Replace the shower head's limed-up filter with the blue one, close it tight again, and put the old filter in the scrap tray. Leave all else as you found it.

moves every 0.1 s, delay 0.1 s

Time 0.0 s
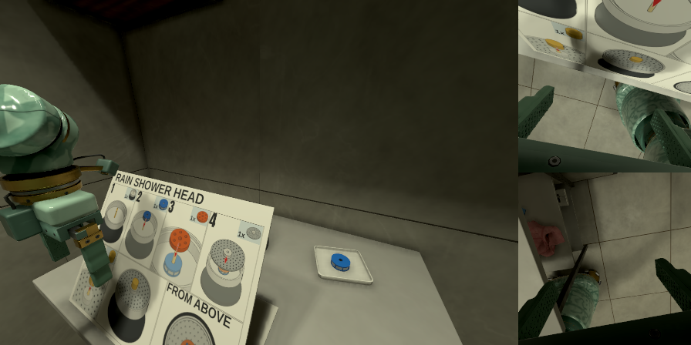C518 R631554283501600500592500461110e624522215 L428559308501600500592500461110e380500254 E523518

hold
R500497499 L500498499
R499492499e499495499 L499493499e504487495
R499485498e497488499 L499486498e506477493
R499479497501500500500e496482498 L499480497501500500500e505471493
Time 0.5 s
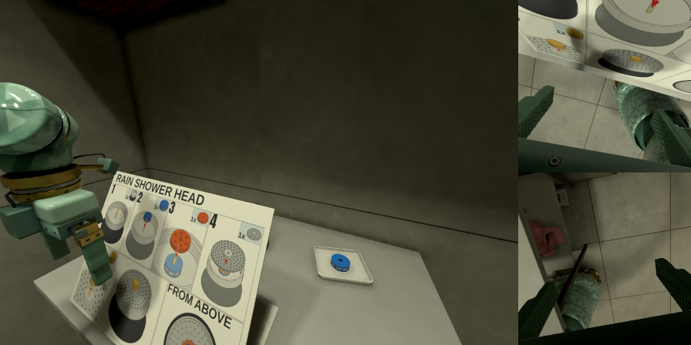C518 R632553284501600500592499461110e624523215 L428559308501600500592500461110e381500254 E523518

R499476498e494478499 L500476498e505469494
R499472500e493474501 L500473499e506469495
R500475500e493476501 L500475500e504472496
R500477499e494478500 L499478500e501475498
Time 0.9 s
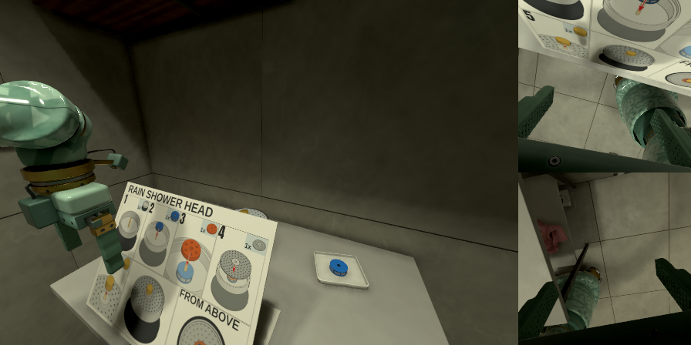C518 R633551288500600501592500461110e623523220 L430557312500600501592500461110e386496256 E523518

R500479499e494479500 L499479499e500476499
R500478500e494478500 L500479499e500476499
R500478500e494477500 L500479500e501476499
R500480500e494479500 L500480500e501477499
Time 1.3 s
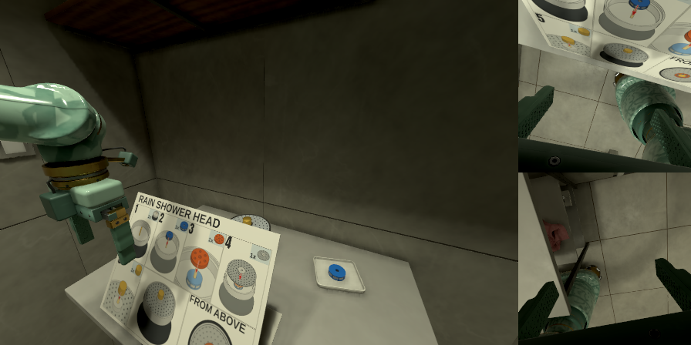C518 R636551293501600501592500461110e622521225 L432558317500600501592500461110e389493261 E523518

R500480500e494479500 L500479500e501477499
R500480500e494479500 L500481500e500478500
R500481500e494480500 L500481500e500478500
R500479500e494479501 L500479500e500478500
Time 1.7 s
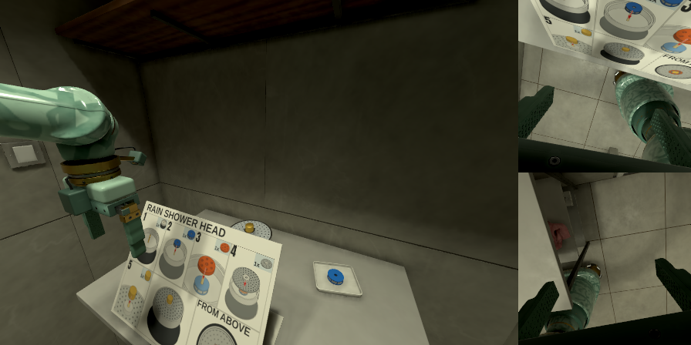C518 R637552296500600501592500461110e621522229 L434558321500600501592500461110e391493264 E523518

R500479500e493478501 L500479500e500477500
R500479500e493478501 L500479499e501477500
R500480501e494479502 L500480500e501478501
R500482500e494480502 L500482501e500479502
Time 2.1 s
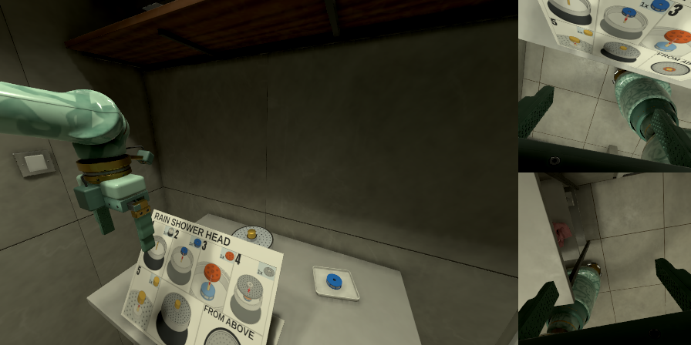C518 R639553300500600501592500461110e620522234 L435559325500600501592500461110e393493268 E523518

R500485501e495481501 L500485501e500480503
R500491501e497487501 L500490500e500485503
L501496500499500500500e500493502
Le501499501
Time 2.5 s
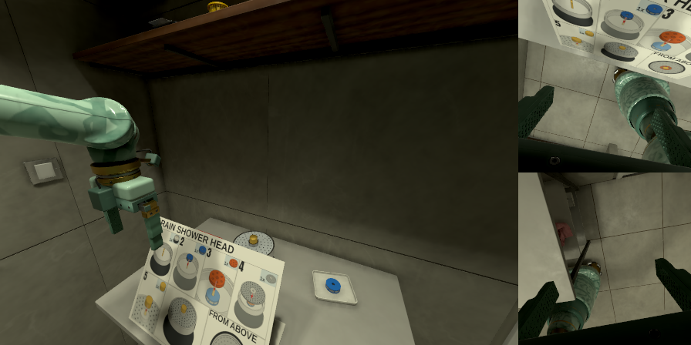C518 R640555304501600500592500461110e619522237 L437561328500600501592500461110e394492272 E523518

hold
R500498499500500500500
hold
L499499499 B500500501
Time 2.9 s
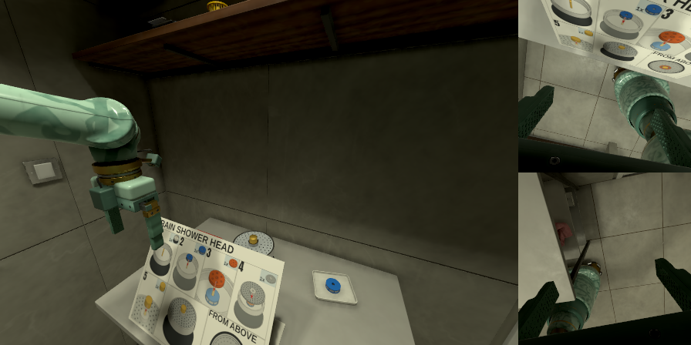C518 R640555304501600500592500461110e619522237 L437561328500600500592500461110e395492272 E523518

R500499500 B501503507
B504509518
B507516531
L497501502500500499500 B509522544
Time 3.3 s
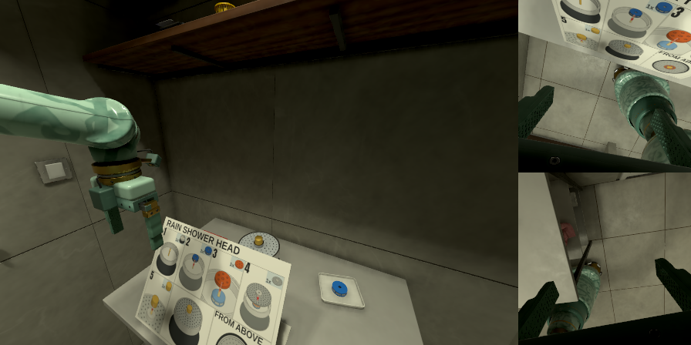C518 R640555304500600501592500461110e619522236 L437561328500600500592500461110e395492273 E523518

B510527555
B512531564
B513535571
B513537575
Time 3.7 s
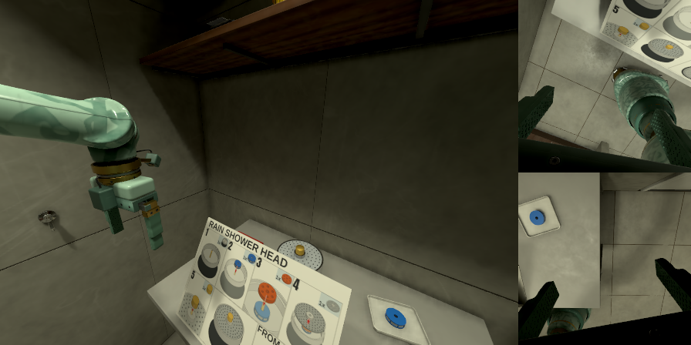C518 R640555304500600500592500461110e621522233 L437561328501600500592499461110e397492273 E523518

B514538577
B514538577
B513536573
B512532566
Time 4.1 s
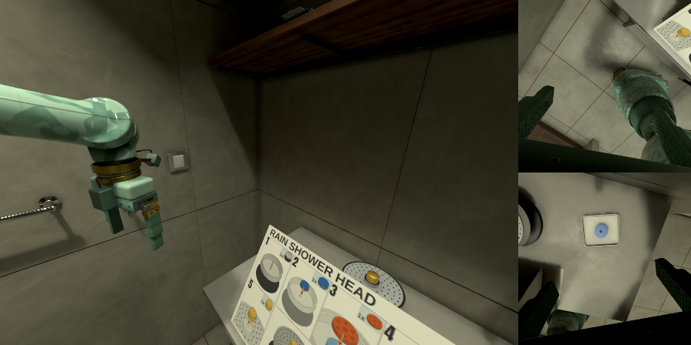C518 R640555304501600500592499461110e619522237 L437561328501600500592499461110e394492271 E523518

B511529559
B510524548
B508518537
B505511524
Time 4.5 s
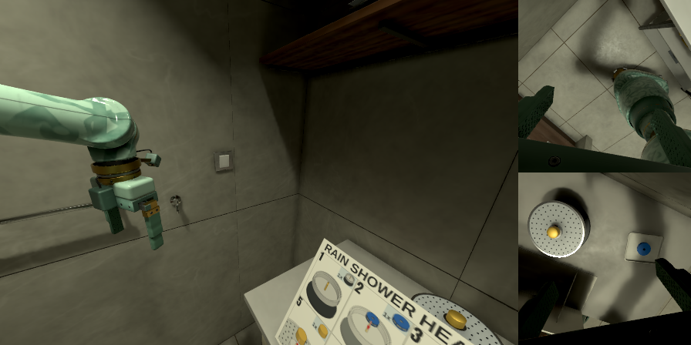C518 R640555303501600500592499461110e619522237 L437561328501600500592499461110e395492271 E523518

hold
hold
hold
hold
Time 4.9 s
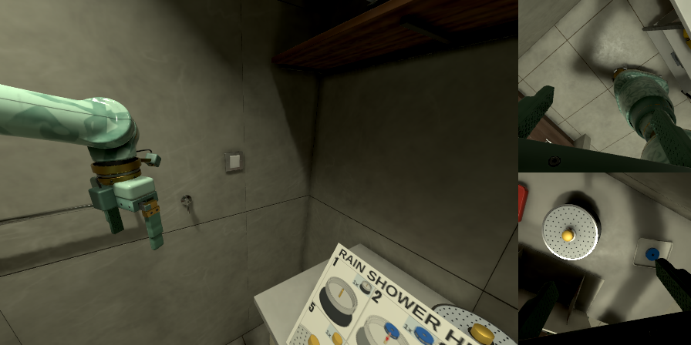C518 R640555304501600500592500461110e619522238 L437561328501600500592499461110e394492272 E523518

hold
hold
hold
E498501
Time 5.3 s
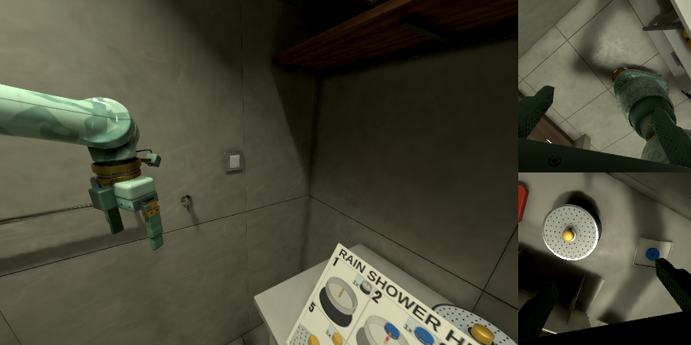C518 R640555304501600500592500461110e619522237 L437561328501600500592499461110e394492272 E523518

E484506
E458516
E424528
E392540
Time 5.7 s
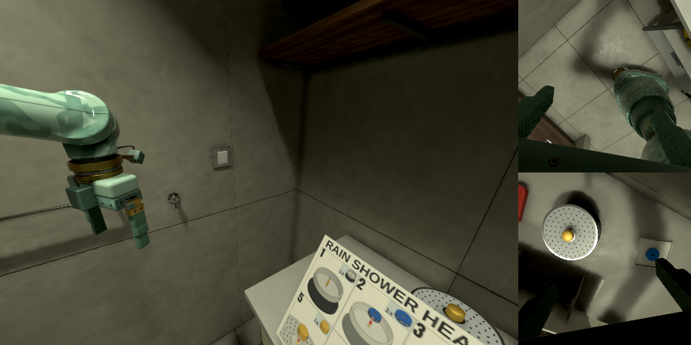C521 R628554323501600500597500475110e617521254 L423560319501600500597499475110e389491257 E515521

E369548
E356553
E356553
E369549
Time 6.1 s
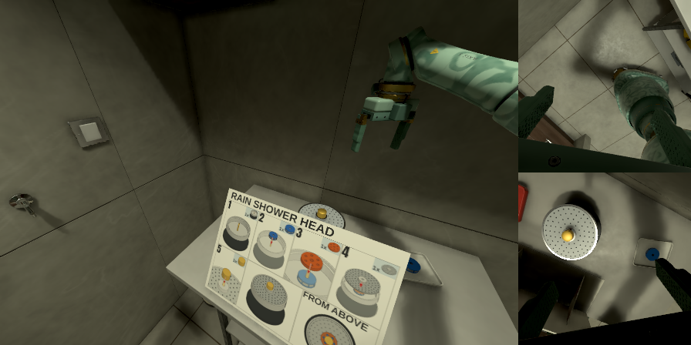C532 R567550374500600501597500524110e590517309 L390556272501600500597499524110e389487201 E486532

E393540
E427527
hold
hold
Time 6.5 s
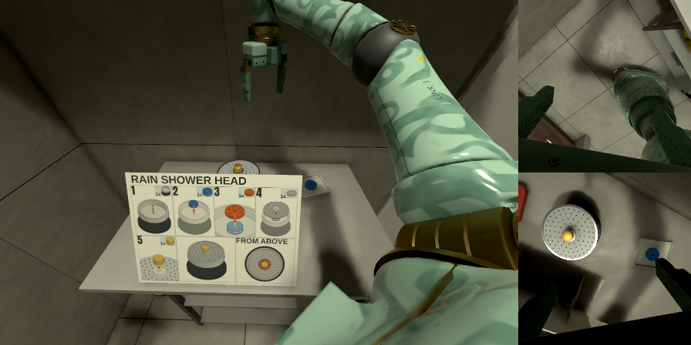C541 R499547391500600501577500563110e547514341 L382553223500600501577499563110e412484159 E461541

hold
hold
hold
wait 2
R492505495500497500500
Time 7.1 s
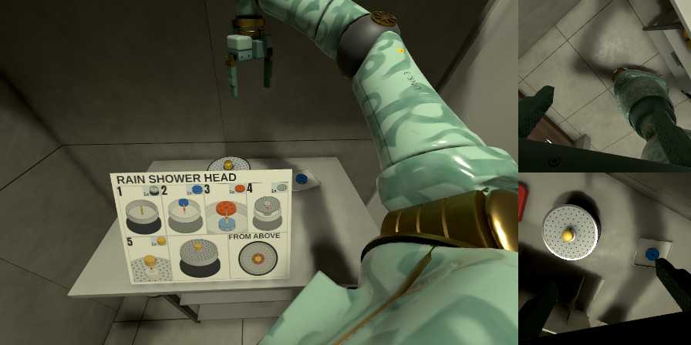C542 R493547391500600501575500566110e544513343 L382552219500600501575499566110e414484156 E459542

R483513490499493500460
R474522485499489500460
R470529483500486500460
R470535483501485500482
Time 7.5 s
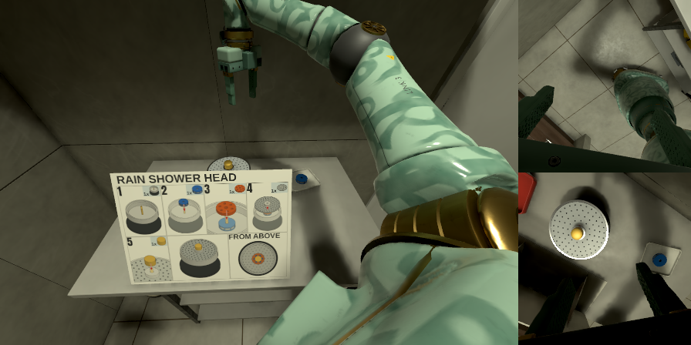C542 R483555385500600500565500576059e541518344 L382552219500600501575499566110e414484156 E459542

R473539485500485500500
R478543487500485500500
R482545490500485501500
R486547492500485501500
